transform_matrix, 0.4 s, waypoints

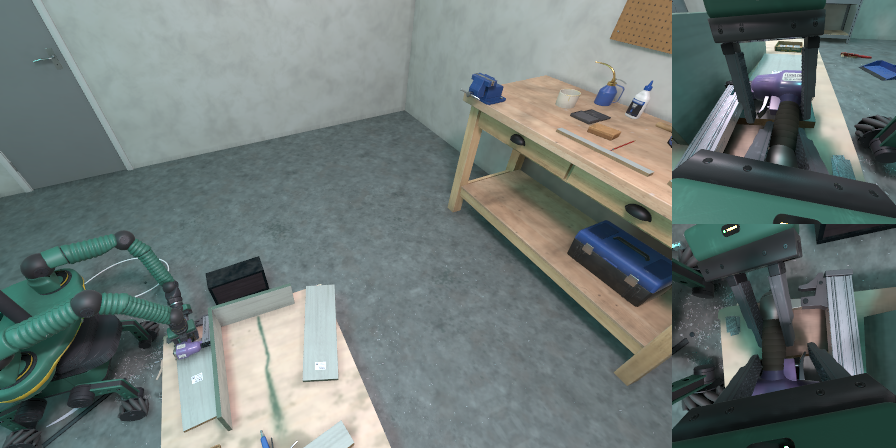R 520 -35 42, -13 19 -97, 97 23 -8, 75. L 504 -4 26, 17 -86 -48, -98 -9 -18, 35. Base. Camera 1057 -989 1466, 16 72 -68, 96 -27 -5
right matrix: -0.211 0.969 -0.131 0.520 0.954 0.234 0.190 -0.035 0.215 -0.085 -0.973 0.042; gripper: 0.075
left matrix: -0.107 -0.980 0.169 0.504 -0.497 -0.095 -0.863 -0.004 0.861 -0.177 -0.477 0.026; gripper: 0.035
base: 0.000 0.000 0.000

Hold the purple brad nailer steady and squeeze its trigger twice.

right matrix: -0.212 0.969 -0.129 0.518 0.953 0.234 0.191 -0.036 0.215 -0.082 -0.973 0.040; gripper: 0.034
left matrix: -0.104 -0.981 0.164 0.504 -0.496 -0.092 -0.864 -0.005 0.862 -0.171 -0.477 0.025; gripper: 0.000
